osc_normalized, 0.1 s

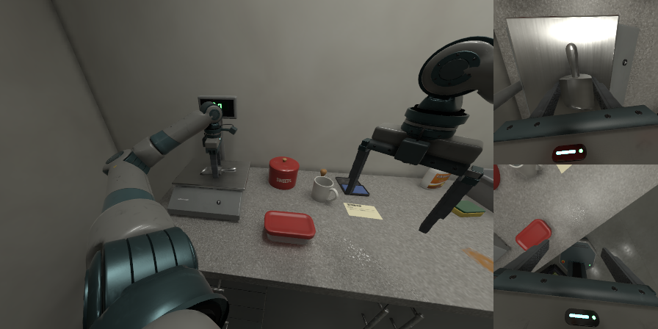R 513 103 269, 0 0 -100, 0 -100 0, 128. L 391 661 126, 0 0 -100, -61 -79 0, 72. Camera 110 75 530, 53 68 -51, 79 -61 0

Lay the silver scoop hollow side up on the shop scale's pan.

[0.000, 0.000, 0.000, 0.000, 0.000, 0.000, -1.00, 0.000, 0.000, 0.000, 0.000, 0.000, 0.000, 0.03]
